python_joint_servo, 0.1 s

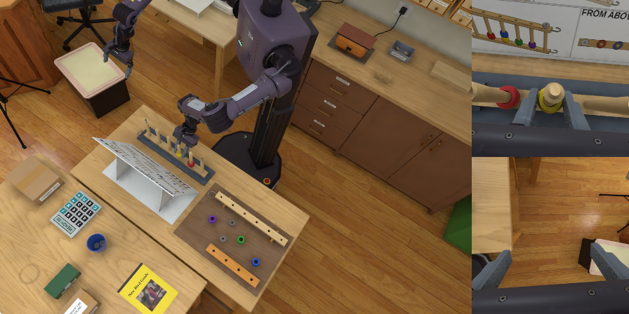R joints 97 45 -108 81 -62 -7 -92, 634 -284 1111, 34 -3 -94, 57 -79 23, 110. L joints 80 14 -127 91 -64 -40 25, 480 139 928, 44 29 -85, 54 -84 -1, 34. Torso joints 923. Base. Camera 641 887 2326, -25 -40 -88, -92 38 9
right.servo_j([1.684, 0.781, -1.889, 1.413, -1.086, -0.120, -1.600])
right.gripper.move(0.110)
left.servo_j([1.398, 0.243, -2.217, 1.581, -1.120, -0.696, 0.432])
left.gripper.move(0.034)
torso.move(0.923)
base.move(0.000, 0.000, 0.000)

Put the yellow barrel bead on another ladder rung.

right.servo_j([1.685, 0.782, -1.888, 1.414, -1.087, -0.119, -1.599])
left.servo_j([1.333, 0.253, -2.199, 1.528, -1.073, -0.737, 0.367])
left.gripper.move(0.000)
